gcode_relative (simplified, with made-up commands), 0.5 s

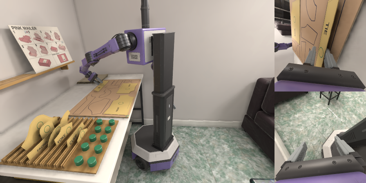R -78 -293 466, -65 14 -75, -1 98 19, 94. L 495 199 840, -61 -36 -70, 61 36 -71, 31. Base. Camera -599 924 1286, 59 -70 -41, -78 -62 -7

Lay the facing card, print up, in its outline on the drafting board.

T2 G91 G1 X16.2 Y10.0 Z17.1
